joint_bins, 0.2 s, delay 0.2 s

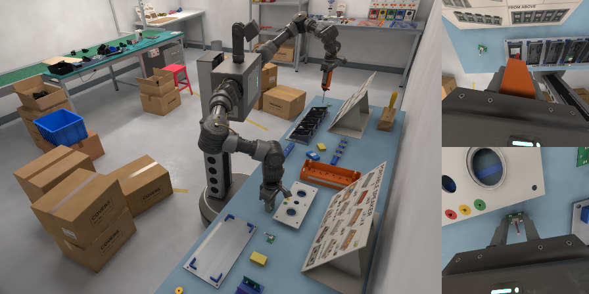R joints 111 79 -128 105 -72 -1 -51, 377 -564 20, 0 0 -100, -27 -96 0, 32. L joints 133 43 -128 104 -77 28 118, 501 368 244, 0 0 -100, -45 -89 0, 42. Torso joints 679. Base. Camera 541 -1395 931, -34 75 -57, 93 37 -6

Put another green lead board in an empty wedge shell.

128 128 128 128 128 128 128 0 128 128 128 128 128 128 128 74 128 128 128 128
